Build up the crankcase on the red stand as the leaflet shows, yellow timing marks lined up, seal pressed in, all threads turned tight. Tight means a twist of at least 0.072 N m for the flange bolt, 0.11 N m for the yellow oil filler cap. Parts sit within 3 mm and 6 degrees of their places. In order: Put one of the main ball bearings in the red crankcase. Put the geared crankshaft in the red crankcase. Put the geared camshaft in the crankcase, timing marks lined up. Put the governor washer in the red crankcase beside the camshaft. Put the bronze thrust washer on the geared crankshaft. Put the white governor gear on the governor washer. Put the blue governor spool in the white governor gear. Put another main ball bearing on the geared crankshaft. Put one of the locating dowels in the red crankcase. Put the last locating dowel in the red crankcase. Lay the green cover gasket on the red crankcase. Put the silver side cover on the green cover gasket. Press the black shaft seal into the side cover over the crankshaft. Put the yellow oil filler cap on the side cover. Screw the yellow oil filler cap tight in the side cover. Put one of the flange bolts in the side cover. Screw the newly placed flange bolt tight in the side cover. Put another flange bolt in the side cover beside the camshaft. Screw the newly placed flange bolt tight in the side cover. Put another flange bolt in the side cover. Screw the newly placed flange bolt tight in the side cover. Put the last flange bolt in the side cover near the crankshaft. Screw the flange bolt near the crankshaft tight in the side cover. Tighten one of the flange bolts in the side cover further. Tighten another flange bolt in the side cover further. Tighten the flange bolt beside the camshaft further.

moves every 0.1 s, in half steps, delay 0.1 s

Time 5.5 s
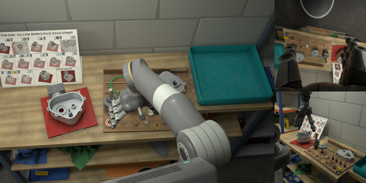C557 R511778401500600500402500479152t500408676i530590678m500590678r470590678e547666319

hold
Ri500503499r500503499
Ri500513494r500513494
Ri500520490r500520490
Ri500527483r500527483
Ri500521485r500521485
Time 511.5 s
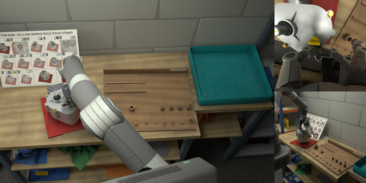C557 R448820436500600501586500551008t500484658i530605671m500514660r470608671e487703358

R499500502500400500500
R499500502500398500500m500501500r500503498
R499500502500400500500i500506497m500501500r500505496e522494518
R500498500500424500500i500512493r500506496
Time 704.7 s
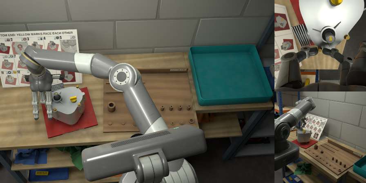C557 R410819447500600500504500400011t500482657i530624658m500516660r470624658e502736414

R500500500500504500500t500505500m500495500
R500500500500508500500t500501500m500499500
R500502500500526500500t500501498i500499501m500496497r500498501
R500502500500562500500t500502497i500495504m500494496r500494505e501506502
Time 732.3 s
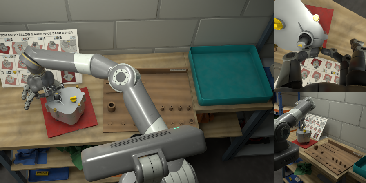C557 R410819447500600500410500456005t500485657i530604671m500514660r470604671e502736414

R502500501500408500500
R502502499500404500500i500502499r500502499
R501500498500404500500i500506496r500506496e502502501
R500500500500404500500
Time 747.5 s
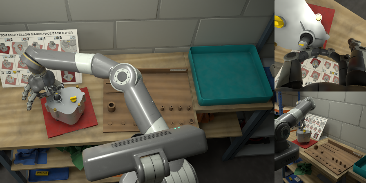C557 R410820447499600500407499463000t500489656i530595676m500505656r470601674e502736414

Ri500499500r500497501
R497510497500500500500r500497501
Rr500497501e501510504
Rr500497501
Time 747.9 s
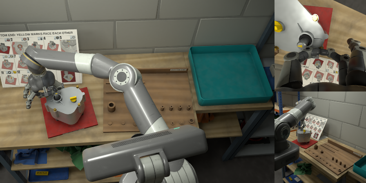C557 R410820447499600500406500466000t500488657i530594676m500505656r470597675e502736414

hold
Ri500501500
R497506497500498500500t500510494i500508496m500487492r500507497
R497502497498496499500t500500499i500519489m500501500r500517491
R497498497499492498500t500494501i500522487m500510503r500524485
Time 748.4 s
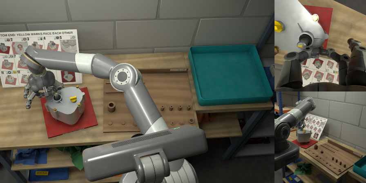C557 R410820447499600500406499465000t500488657i530599674m500505657r470599674e503736414

R497496497501492498500t500494501i500519487m500511503r500520486
Rt500495501i500513490r500514489
R502498501500498500500i500505495
Ri500505496
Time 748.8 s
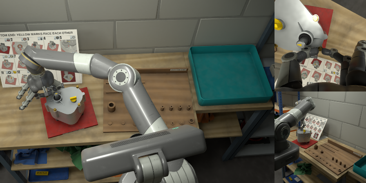C557 R410819447500600500408500461010t500482658i530621661m500516659r470623659e502736414

Ri500503497
R500500500500494500500
R500502500500458500500
R500504500500426500500e504504501
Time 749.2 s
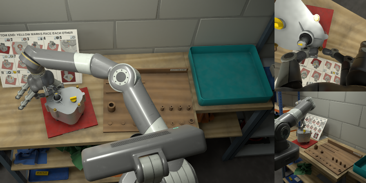C557 R410819447500600500411500455012t500481658i530625657m500516660r470624657e502736414

R501502498500444500500
R502502501500480500500
hold
R500500500500500500500
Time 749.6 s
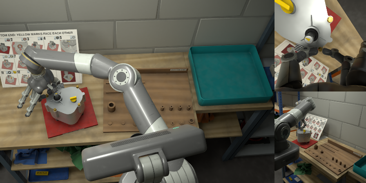C557 R410820447500600500430500429012t500481658i530625657m500516660r470624657e502736414

hold
Rt500504500m500497501
Rt500505500m500496501
Rt500505500m500495500
Rt500504500m500495500
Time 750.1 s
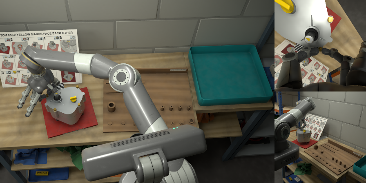C557 R410820447500600500430500429004t500486658i530625657m500513661r470624657e502736414

Rt500501500m500500499
Rt500504497i500497503m500491495r500498502
Rt500510493i500493506m500482489r500493506
Rt500515489i500493506m500475482
Ri500492506m500475483r500492506
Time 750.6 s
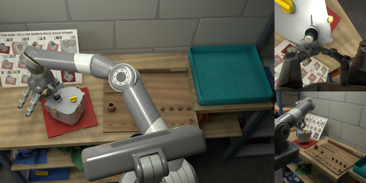C557 R410820447500600500430500429004t500486658i530619662m500513660r470619662e502736414

Rt500516489i500492506m500474482r500492506
Ri500492506m500474483r500492506
Ri500492505r500492505
Ri500492505r500492505
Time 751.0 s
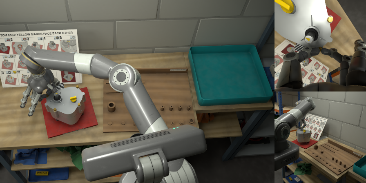C557 R410819447500600500430500429003t500486658i530610669m500513660r470610669e502736414

Ri500492505r500492505
Ri500492505r500492505
hold
hold
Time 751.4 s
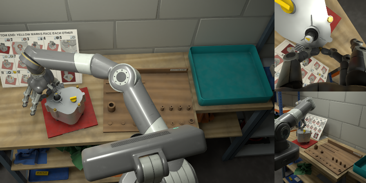C557 R410819447500600500430500429003t500486658i530600674m500513660r470600674e502736414

R500508500500504500500
R500514500500510500500
R500516500500520500500
R500514500500530500500
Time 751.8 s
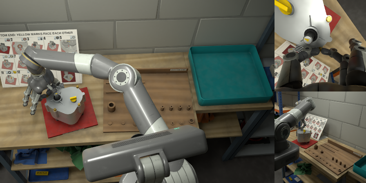C557 R410820447500600500424500435002t500487658i530599675m500512660r470599675e502736414

R500514500500534500500
R501512502498536499500
R501512502498536499500t500515491r500499500
R500512500498534499500m500481489e501512504
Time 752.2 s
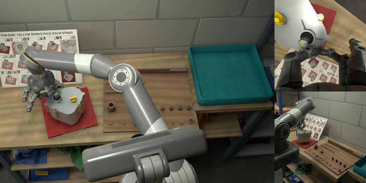C557 R411820448500600500409500458000t500490654i530599675m500504655r470599675e502736414

R495508495500520500500r500499500
Rr500497501
hold
R493510496498500499500
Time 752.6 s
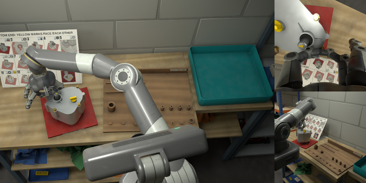C557 R411820448499600501406500466000t500490654i530599675m500504655r470596676e503736414

hold
R499510498t500512495
Ri500500499
R499504498501498498500t500507498i500507496m500489494r500507497
R499498498501496498500t500498502i500518488m500502501r500517491
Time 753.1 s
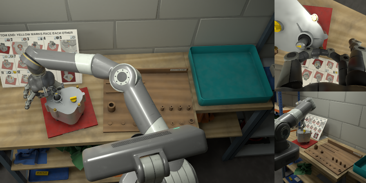C557 R410820447499600500406500466000t500490654i530599675m500505656r470596676e502736414

R501496498500494500500t500492503i500522485m500511503r500517490
R500496500500492500500t500492503i500518487m500510503r500516489
R500496500500494500500i500510492m500509503r500514489
R500500500t500495501r500511491
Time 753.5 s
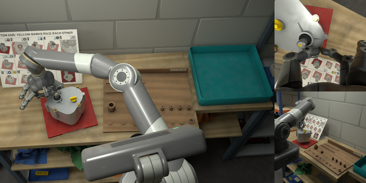C557 R410819447500600500408500461007t500484657i530622659m500514659r470616664e502736414

R500500500t500498500
Rt500499500
R500500500500494500500
R500500500500460500500
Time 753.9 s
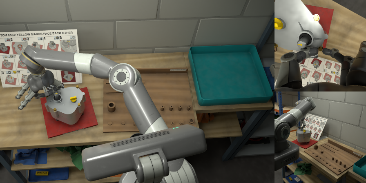C557 R410819447500600500408500461013t500481657i530624657m500517660r470624657e502736414

R501502498500424500500
R501502498500408500500e501504502
R501500498500406500500
R502502501500406500500
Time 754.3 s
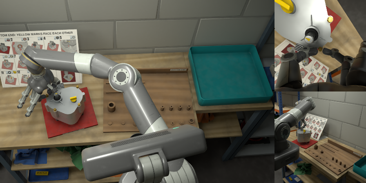C557 R410819447500600500444500417013t500481658i530624657m500517660r470624657e502736414

R500502500500406500500e500504500
R500502500500414500500
R501500502500450500500
hold
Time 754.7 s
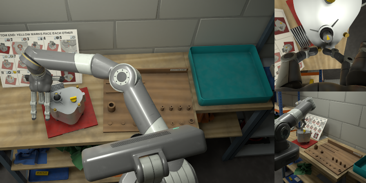C557 R410820447500600500507500400013t500481658i530624657m500517660r470624657e502736414

hold
hold
Rt500505500m500495500
hold
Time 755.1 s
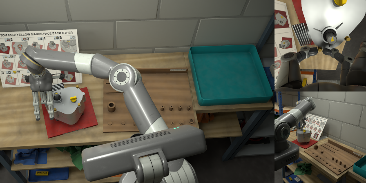C557 R410820447500600500509500400013t500481658i530624657m500517660r470624657e502736414

R500502500t500505500m500495500
Rt500504500m500495500
Rt500499500m500499499
R501500498t500505496i500496503m500489493r500496503
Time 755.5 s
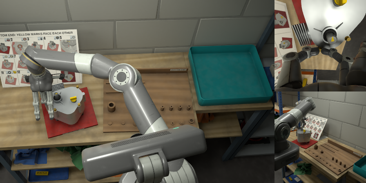C557 R410820447500600500509500400003t500486658i530624657m500512661r470624657e502736414

Rt500512492i500493506m500480487r500493506
R500500500t500516490i500492506m500475483r500492506
Ri500492506r500492506
Rt500514492i500492506m500481488r500492506
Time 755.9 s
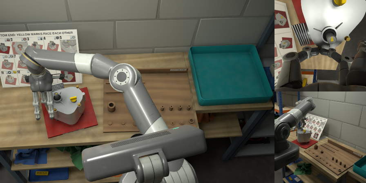C557 R410820447500600500509500400000t500490655i530617663m500504656r470617663e502736414

Ri500492505r500492505
Ri500492505r500492505
Rt500512494i500492505m500481488r500492505
Ri500492505r500492505
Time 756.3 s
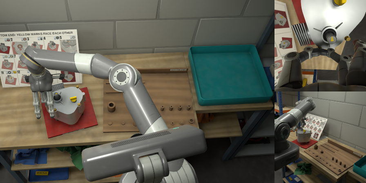C557 R410820447500600500509500400000t500490655i530607670m500505657r470607669e502736414

Ri500492505m500480487r500492504
Ri500493504r500492504
Rm500479486r500494503
R500506500t500513492
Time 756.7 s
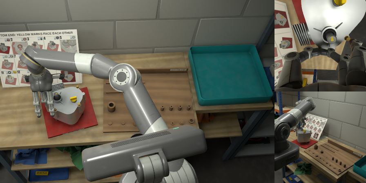C557 R410819447500600500509500400000t500490656i530598675m500506658r470597675e502736414

R500512500500504500500r500498501
R501518498500510500500
R500520500501524498500
R500518500499536498500
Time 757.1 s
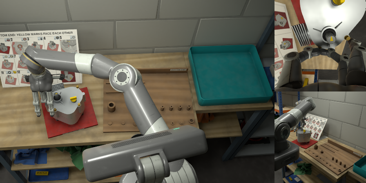C557 R410820447499600500503500400000t500490655i530597676m500506657r470595676e502736414

R500518500498542499500e501512504
R500518500500542500500e505510505
R500518500500542500500e501508504
R498518499501542498500e498510501
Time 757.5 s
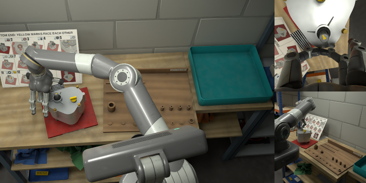C557 R410820447499600500472500404000t500490655i530597676m500506657r470595676e503736414

R498518501499542498500
R500514500498542499500t500512495m500480489
R500512500500542500500
R499512502500538500500
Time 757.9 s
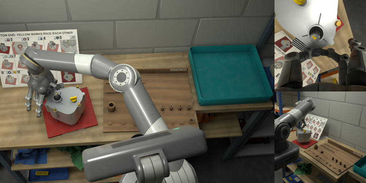C557 R410820447499600500443500418000t500491653i530597676m500504656r470595676e502736414

R499514502498522499500m500480488
hold
R502516501501502498500
Rm500479487
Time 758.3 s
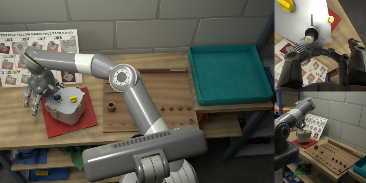C557 R410820447499600500432499427000t500491654i530597676m500505657r470595676e502736414

R500516500
R500514500m500479487
R500508500498498499500t500506497i500508495m500487492r500509496
R500500500498494499500t500497501i500516490m500500499r500520489
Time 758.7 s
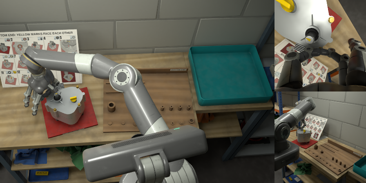C557 R410820447499600500432500427000t500490655i530598675m500506657r470597675e502736414

R498498499501492498500t500491503i500522485m500509502r500522486
R499496498501494498500i500516489m500510502r500519486
R501496498500496500500i500511492r500512490
Rt500496502i500507495m500505502r500507494
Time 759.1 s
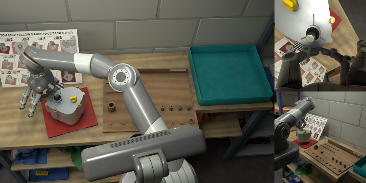C557 R410819447500600500436500423009t500483657i530620661m500515659r470622659e502735414

Rt500498501i500505496m500502501
hold
R500500500500490500500
R500502500500456500500e499504502
